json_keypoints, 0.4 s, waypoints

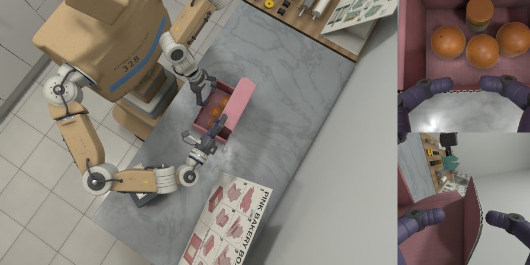R 482 -50 229, -4 100 -1, 20 2 98, 44, tips 0 -29 130, 0 32 129. L 391 32 75, 50 3 -87, 9 -100 1, 27, tips 0 25 130, 0 -19 131. Base. Camera 533 -279 1068, -10 16 -98, 84 55 0
{"right": {"points": [486.4, -169.5, 231.1, 475.7, -50.3, 198.1, 488.3, -48.9, 260.5], "thumb": [0.0, -28.6, 129.5], "index": [0.0, 31.7, 129.4]}, "left": {"points": [331.3, 27.8, 178.5, 393.1, 8.1, 74.8, 388.9, 55.4, 74.2], "thumb": [0.0, 24.8, 130.3], "index": [0.0, -19.3, 130.9]}, "base": [0.0, 0.0, 0.000]}

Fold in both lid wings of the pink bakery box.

{"right": {"points": [492.5, -223.5, 250.3, 478.5, -105.9, 212.7, 512.9, -102.0, 267.0], "thumb": [0.0, -30.5, 129.6], "index": [0.0, 30.3, 130.1]}, "left": {"points": [341.1, 107.1, 220.8, 400.4, 73.4, 120.3, 389.7, 107.3, 109.5], "thumb": [0.0, 17.0, 130.3], "index": [0.0, -16.1, 130.7]}}
